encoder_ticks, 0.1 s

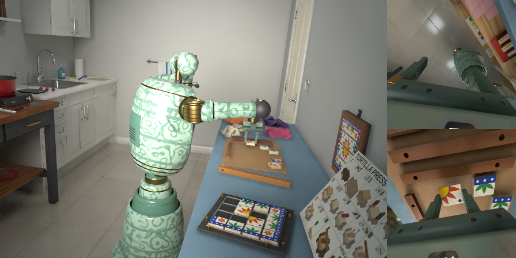R joints 108 28 -101 92 -115 98 -26, 535 -117 45, 0 0 -100, 86 -51 0, 49. L joints 118 86 -80 138 160 -134 106, 320 340 166, 0 0 -100, 0 -100 0, 110. Torso joints 248. Base. Camera -559 -1510 569, 44 86 -26, 90 -44 7
3275,2363,903,3095,743,3166,1754,49,3391,3022,1133,3621,3874,520,3250,110,248,0,0,2048

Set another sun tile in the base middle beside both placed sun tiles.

3295,2415,908,3150,743,3185,1799,39,3392,3021,1133,3622,3874,519,3251,110,248,0,0,2048
